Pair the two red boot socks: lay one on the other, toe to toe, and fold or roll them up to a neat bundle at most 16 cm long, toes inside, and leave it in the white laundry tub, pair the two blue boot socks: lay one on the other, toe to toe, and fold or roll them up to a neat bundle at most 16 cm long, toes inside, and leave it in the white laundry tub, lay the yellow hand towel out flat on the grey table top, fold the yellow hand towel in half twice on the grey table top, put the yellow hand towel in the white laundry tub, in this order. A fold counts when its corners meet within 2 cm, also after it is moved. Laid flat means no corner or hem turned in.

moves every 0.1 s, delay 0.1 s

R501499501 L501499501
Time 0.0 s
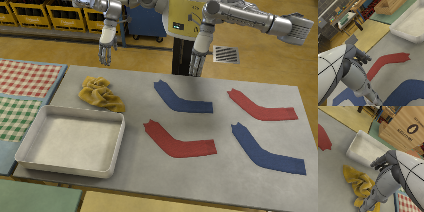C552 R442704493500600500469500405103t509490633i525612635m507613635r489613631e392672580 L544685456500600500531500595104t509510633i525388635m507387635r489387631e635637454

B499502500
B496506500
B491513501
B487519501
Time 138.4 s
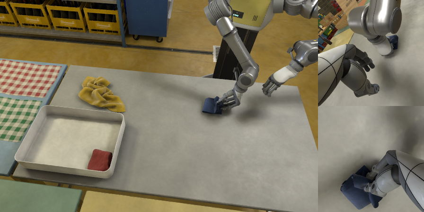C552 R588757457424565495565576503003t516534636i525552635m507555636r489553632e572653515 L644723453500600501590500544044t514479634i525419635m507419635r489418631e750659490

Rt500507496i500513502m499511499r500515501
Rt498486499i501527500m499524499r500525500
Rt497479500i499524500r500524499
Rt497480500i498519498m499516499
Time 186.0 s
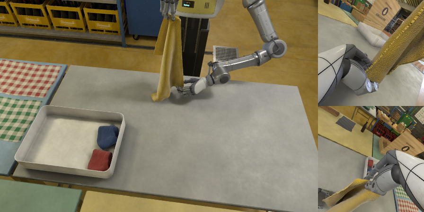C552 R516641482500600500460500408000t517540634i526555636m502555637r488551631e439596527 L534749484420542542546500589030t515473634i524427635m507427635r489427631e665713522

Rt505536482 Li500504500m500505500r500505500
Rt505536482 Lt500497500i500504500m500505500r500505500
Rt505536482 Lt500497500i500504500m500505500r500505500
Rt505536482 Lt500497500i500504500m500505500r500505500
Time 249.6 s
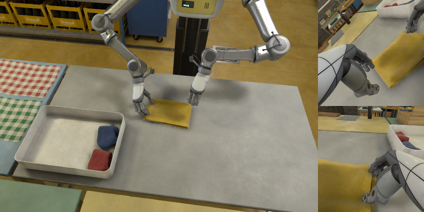C552 R490759451548586481462500407059t512513634i525588636m506588635r488589632e423697554 L548739452500600500541500591044t514479634i524419635m506419635r489419631e648687490

Rm500501500
hold
Ri500501500m500502500r500501500
R501500500t499495500i500505500m500506500r500505500
Rt499491499i500508500m501511500r500508500
R501500499t498487499i500509500m501514500r500509500
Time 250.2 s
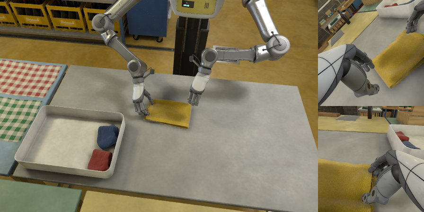C552 R490759451548586480462500407061t512512634i525590636m506590635r488591632e423698554 L549739452500600500541500591044t514479634i524419635m506419635r489419631e647687490

R501501499t498488499m500512500
R501500499t498490499m500509500
R500500500
R500500500t500498500r500499500
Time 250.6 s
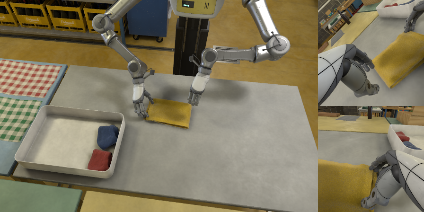C552 R490759450548586480462500408083t511502634i525599636m507603635r488600632e424698553 L549739452500600500541500591044t514479634i524419635m506419635r489419631e647687490

R501500500t500508501i500498500m499496500r500496500
R501500500t501516501i499494500m499493500
Rt501523500i499490500m499491500
Rt501517499r500498500
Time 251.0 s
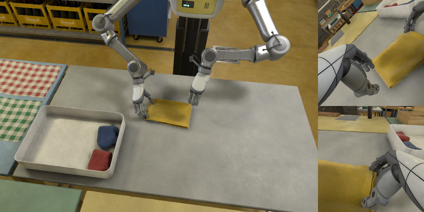C552 R490760449548586481462500408077t511505634i525596636m506602635r488596632e424698553 L549739452500600500541500591044t514479634i524419635m506419635r489419631e648687490

Rt500509499i500494500m500493500r500495500
Rt500504500i500495500m500493500r500492500
Rt499501500m500494500r500491500
Rm500495500r500492500
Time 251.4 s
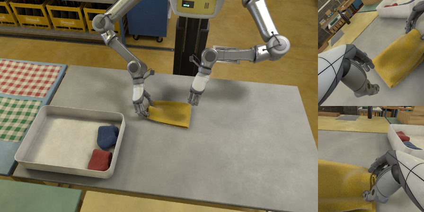C552 R490760449548586481462500408053t514520634i524587636m506593635r488591632e424698553 L549739452500600500541500591044t514479634i524419635m506419635r489419631e648687490

Ri500498500r500494500
hold
Rm500498500r500498500
R500496501t500499500r500498500
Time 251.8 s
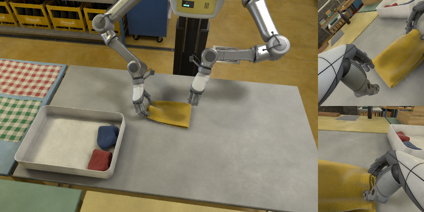C552 R490760449548586481462500407050t514520634i524584636m506588635r488582632e424698553 L549739452500600500541500591044t514479634i524419635m506419635r489419631e648687490

R500487501
R499477503500499502500
R497467509501496508500e486468491
R497465517503492514500t499496500i501503499r500507500
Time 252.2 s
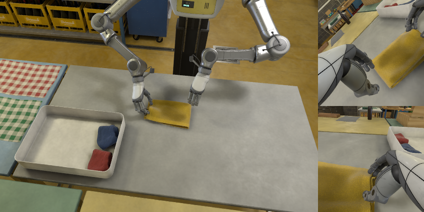C552 R490755450547586481462500407050t513519634i524584636m506587635r488581632e422695552 L548739451500600500541500591044t514479634i524419635m506419635r489419631e648687490

R497472523505489519500t499492500i501506499m500503500r500510500
R497480527506487522500t498490500i500509500m500507500r500512500
R496483528507486524500t498489500i500510500m500510500r500511500
R497485526507486522500t498491500i500509500m500509500r500509500
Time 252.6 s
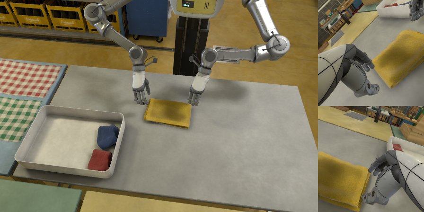C552 R486743460522597492479497402065t512510634i525592635m506592635r488592632e415675547 L549739452500600500541500591044t514479634i524419635m506419635r489419631e648687490

R498488521505489517500
R499492514504493511500
R500496507
R501498503501499502500
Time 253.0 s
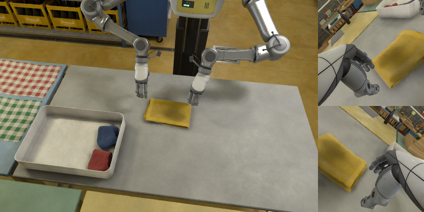C552 R484739468501600500492500400079t511503634i525599635m506599635r488599632e415669545 L549739452500600500541500591044t514479634i524419635m506419635r489419631e647687490

hold
hold
R501503496499503495500t501503500i500496500m500497500r500498500e500501500
R501507490497506489500i500497500m500499500r500495500
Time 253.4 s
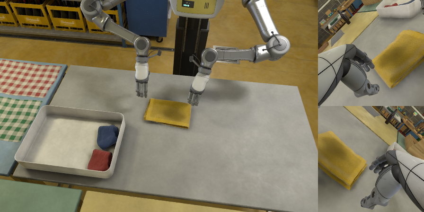C552 R484739468500600500493500400079t511503634i525599635m506599635r488599632e415669545 L548739452500600500541500591044t514479634i524419635m506419635r489419631e647687490

R502511485496509483500t501514500i499492501m500496500
R502513482495511480500t500502500i500498500r500500499
R502515481494512478500t500506500i500495500m500497500r500500499
R503515480494513477500t499496500i500502500
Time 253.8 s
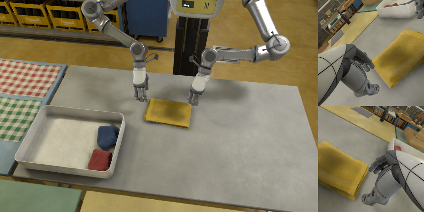C552 R486743462521598495481499402065t512512634i524593636m506595635r488595632e415675548 L548739452500600500541500591044t514479634i524419635m506419635r489419631e648687490

R504517480494512478500i500502500r500499500
R504518482494511480500
R504518489496508486500
R504517495497505493500e511523504
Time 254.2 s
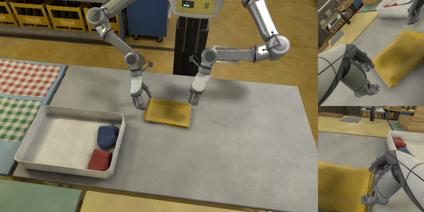C552 R488750452549585482464501407069t512508634i525594635m506594635r488595631e419690554 L548739452500600500541500591044t514479634i524419635m506419635r489419631e648687490

R504516498e509515500
R505514499e509513499
R503510500
R503507501
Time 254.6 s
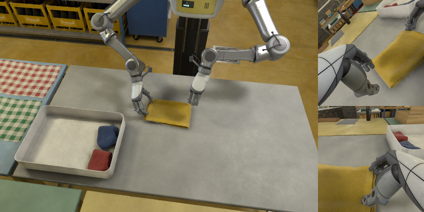C552 R490758450553582478460501408069t512508634i525594635m506594635r488595631e423698556 L548739452500600500541500591044t514479634i524419635m506419635r489419631e648687490

R501504501
hold
hold
Rt499491500
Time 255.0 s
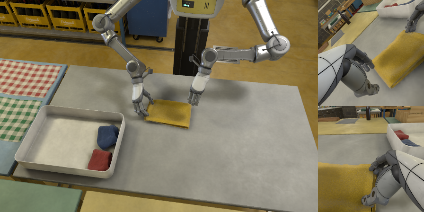C552 R490759450553582478460501408069t512508634i525594635m506594635r488595631e423699556 L549739452500600500541500591044t514479634i524419635m506419635r489419631e647687490

Rt498487500
Rt498487500m500501500
hold
hold
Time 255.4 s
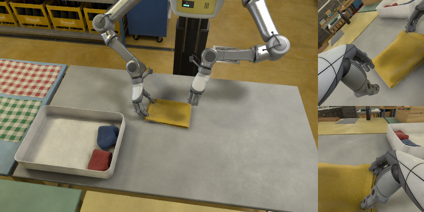C552 R490759450553582478460501408079t510498635i525594635m506593635r488595631e423699556 L549739452500600500541500591044t514479634i524419635m506419635r489419631e647687490

hold
hold
R501500501
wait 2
R500496501
R499492501
R498491501
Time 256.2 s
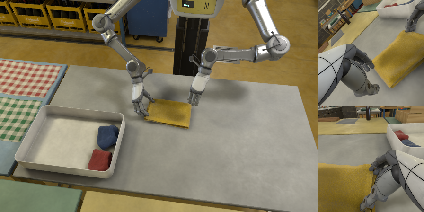C552 R490758450553582478460501408082t510496635i525594635m506594635r488595631e423699556 L549739452500600500541500591044t514479634i524419635m506419635r489419631e647687490

R498491500
R500493500
hold
hold
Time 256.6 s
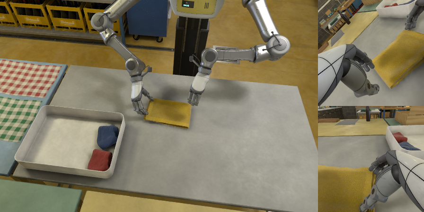C552 R489756450553582478460501408084t509494634i525594635m506595635r488595631e422697556 L548739452500600500541500591044t514479634i524419635m506419635r489419631e648687490

hold
Rt500501499
R500500501t501505500
R500502501t501508500
R501505501t502509500
R501507501t500504500i500499500r500499500
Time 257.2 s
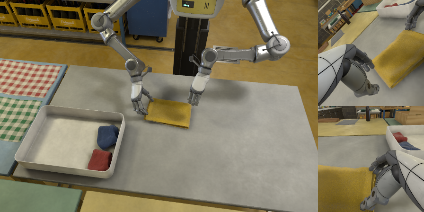C552 R489756450553582478460501408077t510501634i525594635m506595635r488595631e422698556 L548739452500600500541500591044t514479634i524419635m506419635r489419631e648687490

R501509501t500506501i500493500m500495500r500496500
Rt500500499i501500500m500499500r500500501
R501502501t500502499i500502500m500501500r500501500
hold
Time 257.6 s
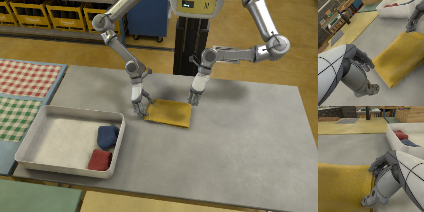C552 R489759450553582478460501408070t511505634i525590635m507592635r488593631e423699556 L549739452500600500541500591044t514479634i524419635m506419635r489419631e648687490

Rt500504500i499496500m500498500r500499500
Rt499493500i500493500m500496500r500497500
Rt499493502
Rt499493501
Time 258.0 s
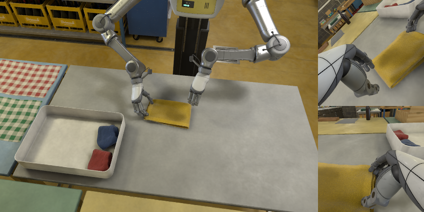C552 R489759450553582478460501408070t511504634i525589635m507592635r488593631e423699556 L549739452500600500541500591044t514479634i524419635m506419635r489419631e647687490

Rt499491499
hold
hold
hold
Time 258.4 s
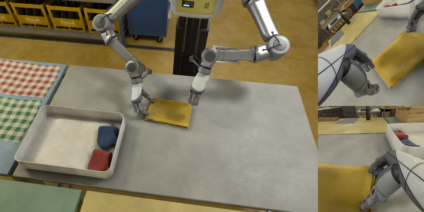C552 R489759450553582478460501408075t510496635i525587635m507589635r488591631e423699556 L549739452500600500541500591044t514479634i524419635m506419635r489419631e647687490

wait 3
R501495502
R501491502
R501489502
R501489502
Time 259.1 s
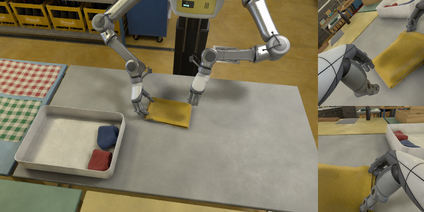C552 R489757450553582478460501408079t509492634i525587635m507589635r488591631e422698556 L548739452500600500541500591044t514479634i524419635m506419635r489419631e648687490

hold
R501497501t500499500
hold
hold
Rt501505500i500508500m500503500r500502500
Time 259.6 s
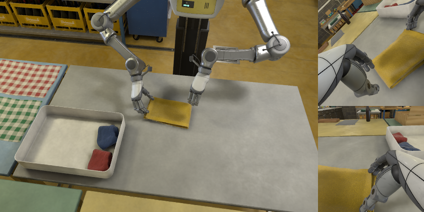C552 R489755451553582478460501408081t509491633i525587635m507589635r488591631e422697556 L548739452500600500541500591044t514479634i524419635m506419635r489419631e648687490

Rt501509501i499506501
Rt502512500i500515499
Rt502513500i500515498
Ri501515498
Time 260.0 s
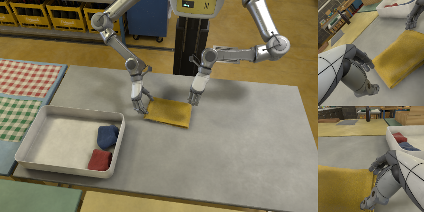C552 R489755451553582478460501408077t510500634i524596636m507592635r488593631e422697556 L548739452500600500541500591044t514479634i524419635m506419635r489419631e648687490

Ri501515497
Ri501514495
Ri501514494
Ri501514494
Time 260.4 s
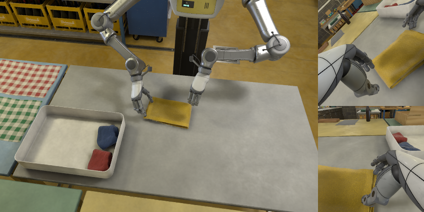C552 R489755451553582478460501408079t512509634i526617632m507592635r488593631e422697556 L548739452500600500541500591044t514479634i524419635m506419635r489419631e648687490

Ri501514493
Ri501513492
Ri501511492
Ri500507495
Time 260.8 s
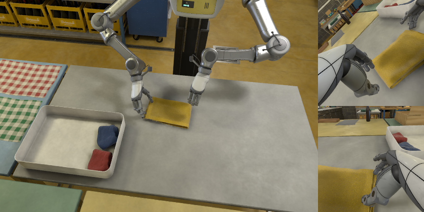C552 R489755451553582478460501408089t512509634i527637621m507592635r488593631e422697556 L548739452500600500541500591044t514479634i524419635m506419635r489419631e648687490

R501503501
R501507501i500501499
R501510501
R501509501
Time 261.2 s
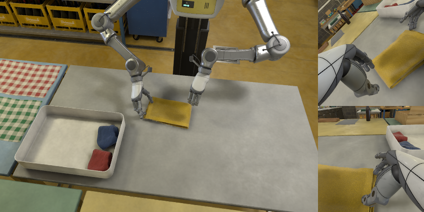C552 R489757451553582478460501408091t512509634i527642618m507592635r488593631e422698556 L548739452500600500541500591044t514479634i524419635m506419635r489419631e648687490

R501505501
hold
hold
Rt498489501
